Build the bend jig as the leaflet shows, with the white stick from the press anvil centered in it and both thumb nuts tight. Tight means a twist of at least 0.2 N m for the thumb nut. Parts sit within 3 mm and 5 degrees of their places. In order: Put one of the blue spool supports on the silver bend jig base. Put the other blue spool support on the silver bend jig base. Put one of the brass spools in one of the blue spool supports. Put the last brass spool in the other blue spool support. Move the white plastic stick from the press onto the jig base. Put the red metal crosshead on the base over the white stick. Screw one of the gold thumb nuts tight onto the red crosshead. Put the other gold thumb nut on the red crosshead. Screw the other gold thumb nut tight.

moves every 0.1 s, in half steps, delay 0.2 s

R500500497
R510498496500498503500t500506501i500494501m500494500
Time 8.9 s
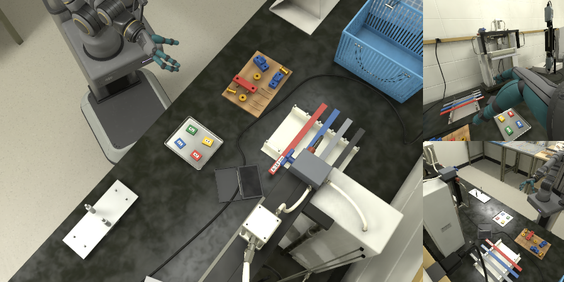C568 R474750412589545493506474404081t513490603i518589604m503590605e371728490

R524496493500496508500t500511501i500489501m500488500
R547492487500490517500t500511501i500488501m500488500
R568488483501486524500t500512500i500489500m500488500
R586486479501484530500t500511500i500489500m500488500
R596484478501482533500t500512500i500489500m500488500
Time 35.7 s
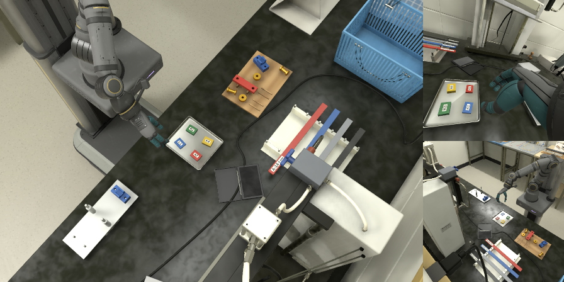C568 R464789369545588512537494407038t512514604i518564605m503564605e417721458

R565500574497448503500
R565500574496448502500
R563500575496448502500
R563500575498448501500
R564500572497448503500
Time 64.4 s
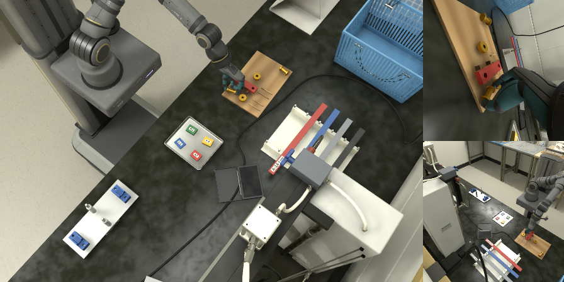C568 R517813418487594470592501461016t513519604i513558605m505536558e436744481

Rt500509498i501491498m500500497
Rt500507499i501493499
R498496496t501505499i501495499m500501499
R498478494500502500500
R494458492500506500500t500504500i500496499m500500501
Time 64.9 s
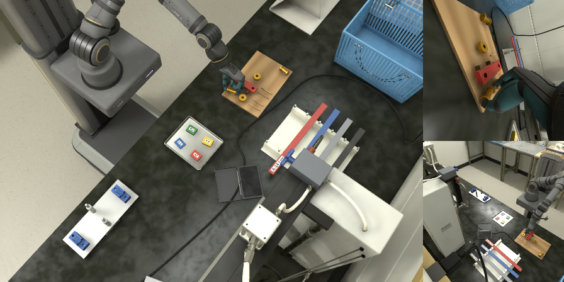C568 R517813418487594470592501461016t513519604i512559605m505537554e436744481

R485446480501508502500t500505499i501495499m500500502
R473446468504508505500t500508499i501493499m500500501
R451460443508508509500e491470473
R431474421513506514500i501492498m500500499e494460457
R416484401515506520500
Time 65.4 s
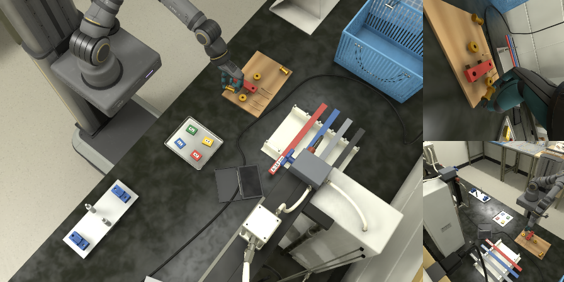C568 R515806416485594471591501458017t513518604i513559605m505537555e434742481

R407490394518506521500t500505499i500494499
R402492390518506521500i500495499m500500501
R402492388517508519500t500506499i500494499
R402490388514506518500
R400492389512508517500e503476431
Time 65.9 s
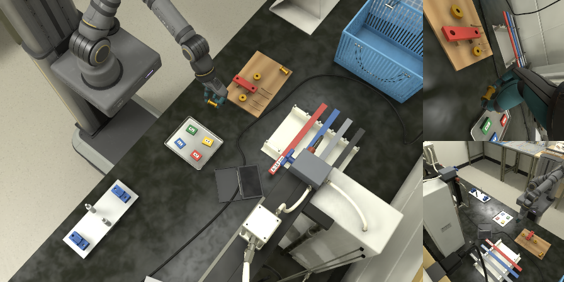C568 R499802399473594481588516455017t513518605i513559605m505537555e433733470

R399492391509508511500t500505499i501495499e500480435
R399492391506508508500m500500501e499482437
R399490391502508504500e492480436
R399490391498508501500e486480436
R399490391494508496500t501507499i501493499e478480438
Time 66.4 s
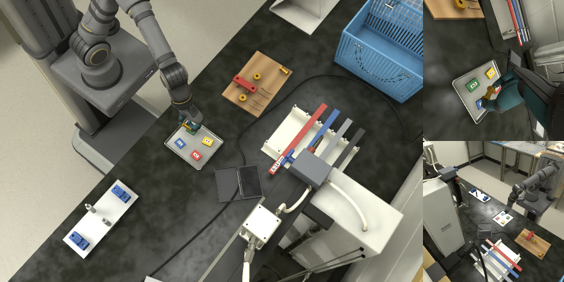C568 R478801378463593491583528452017t513518605i513559605m505537556e433728456

R397492392491508493500t501508498i501492498m500500499e471482438
R397492392487508490500m500500498e463482440
R397490392484508487500t500508499e457482440
R397490392480510485500t500509498i501491498e452484440
R395490393479510483500t500513497i501487497m500501499e452488440
